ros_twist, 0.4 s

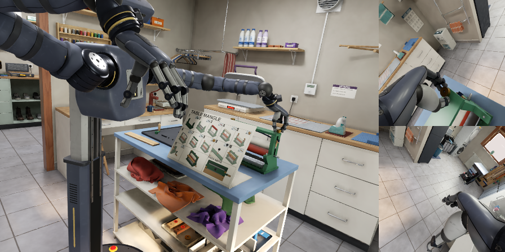R 392 -444 416, 0 0 -100, 100 0 0, 96, tips 15 -12 123, 21 106 124, 4 106 125, -13 107 122, -28 104 102. L 726 403 229, 2 1 -100, -87 -49 -2, 20, tips 15 -28 125, 25 -63 126, 7 -63 126, -10 -40 66, -22 -40 59. Base. Camera 579 -873 499, -24 94 -24, 96 27 10

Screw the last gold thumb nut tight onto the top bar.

right_twist: {linear: {x: 0.000, y: 0.000, z: 0.000}, angular: {x: 0.00, y: 0.00, z: 0.00}}
right_gripper: {position: 0.096}
right_thumb: {thumb_x: 0.000, thumb_y: 0.000, thumb_z: 0.000}
right_index: {index_x: 0.000, index_y: 0.000, index_z: 0.000}
right_middle: {middle_x: 0.000, middle_y: 0.000, middle_z: 0.000}
right_ring: {ring_x: 0.000, ring_y: 0.000, ring_z: 0.000}
right_little: {little_x: 0.000, little_y: 0.000, little_z: 0.000}
left_twist: {linear: {x: -0.001, y: 0.000, z: 0.001}, angular: {x: 0.00, y: 0.01, z: -0.05}}
left_gripper: {position: 0.000}
left_thumb: {thumb_x: 0.014, thumb_y: -0.106, thumb_z: -0.054}
left_index: {index_x: -0.010, index_y: 0.055, index_z: -0.025}
left_middle: {middle_x: -0.004, middle_y: 0.047, middle_z: -0.026}
left_ring: {ring_x: 0.000, ring_y: 0.000, ring_z: -0.008}
left_little: {little_x: 0.001, little_y: 0.000, little_z: -0.006}
cmd_vel: {linear: {x: 0.000, y: 0.000}, angular: {z: 0.000}}
